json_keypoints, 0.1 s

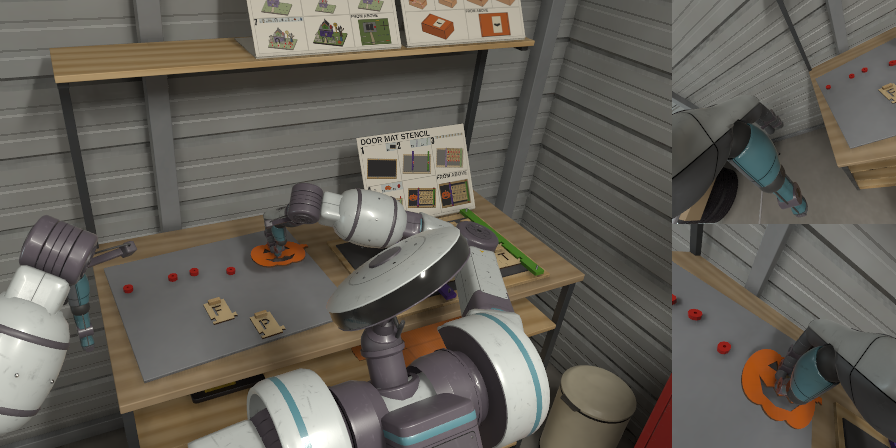R 831 -58 84, 8 0 -100, 100 4 8, 0, tips 22 47 152, 29 61 152, 5 74 155. L 455 477 303, 0 1 -100, -97 -26 0, 119, tips 21 14 152, 30 -130 154, 6 -130 154. Base. Camera -449 439 1021, 75 -40 -53, -44 -90 6
{"right": {"points": [821.7, -58.0, 203.3, 821.2, -58.6, 82.9, 841.4, -57.7, 84.5], "thumb": [22.4, 46.7, 152.4], "index": [29.3, 61.1, 152.2], "middle": [4.7, 73.7, 155.2]}, "left": {"points": [455.2, 475.9, 423.2, 388.0, 458.9, 303.1, 522.3, 494.7, 303.3], "thumb": [21.4, 13.5, 151.9], "index": [29.9, -129.6, 153.6], "middle": [5.8, -130.1, 154.5]}, "base": [0.0, 0.0, 0.000]}

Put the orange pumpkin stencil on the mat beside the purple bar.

{"right": {"points": [802.6, -103.6, 211.1, 801.9, -104.2, 90.7, 821.8, -103.5, 92.2], "thumb": [23.4, 65.7, 145.9], "index": [29.0, 54.4, 149.4], "middle": [6.2, 62.1, 150.6]}, "left": {"points": [455.1, 475.0, 423.3, 387.8, 458.1, 303.1, 522.2, 493.9, 303.4]}, "base": [0.0, 0.1, 0.000]}
